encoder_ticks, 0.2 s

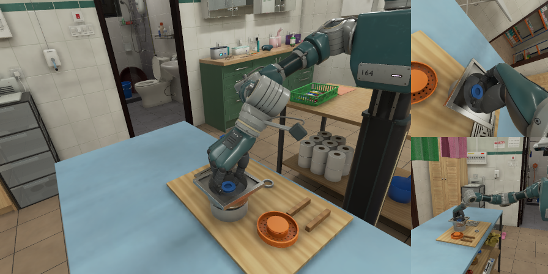R joints 64 20 -62 84 28 -88 47, 657 -44 84, -1 -18 -98, 100 0 -1, 18, tips 15 24 125, 15 69 126, 6 45 63, -10 42 56, -22 41 51. Torso joints 706. Base. Camera 920 301 434, -47 -76 -45, -82 56 -9
2774,2278,1344,3008,2369,1042,2584,18,15,24,125,15,69,126,6,45,63,-10,42,56,-22,41,51,706,0,0,2048

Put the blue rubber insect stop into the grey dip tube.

2773,2278,1344,3008,2369,1042,2584,17,15,23,124,15,70,126,6,45,63,-11,43,56,-21,41,51,706,0,0,2048
